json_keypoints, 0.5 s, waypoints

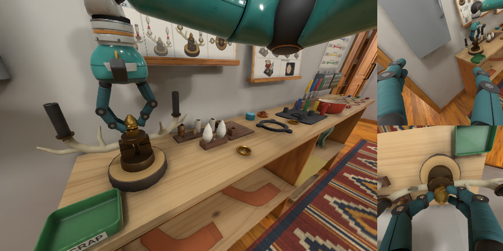R 479 -62 960, 10 0 -99, 5 100 1, 22, tips 0 -19 144, 12 20 146, -12 20 146. L 169 443 1155, 88 -43 -20, -47 -78 -41, 126, tips 0 75 145, 12 -74 147, -12 -74 147. Base. Head -29 25. Camera 189 -45 1071, 79 -45 -42, -49 -87 0
{"right": {"points": [466.6, -62.1, 1079.2, 477.9, -82.9, 959.6, 480.2, -40.5, 960.0], "thumb": [0.0, -19.5, 144.5], "index": [11.5, 19.8, 145.7], "middle": [-11.5, 20.4, 146.5]}, "left": {"points": [63.6, 494.4, 1179.6, 134.5, 385.9, 1125.4, 203.8, 499.8, 1185.0], "thumb": [0.0, 75.1, 145.5], "index": [11.5, -74.1, 146.5], "middle": [-11.5, -74.1, 146.5]}, "base": [0.0, 0.0, 0.000], "head": [-0.513, 0.431]}

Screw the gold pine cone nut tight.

{"right": {"points": [466.1, -61.9, 1078.3, 478.4, -85.1, 958.8, 478.1, -37.4, 959.1], "thumb": [0.0, -22.7, 144.9], "index": [11.5, 23.2, 146.0], "middle": [-11.5, 23.8, 146.9]}, "left": {"points": [63.3, 494.3, 1179.7, 134.3, 385.8, 1125.5, 203.6, 499.8, 1185.1]}, "base": [0.0, -0.2, 0.000]}
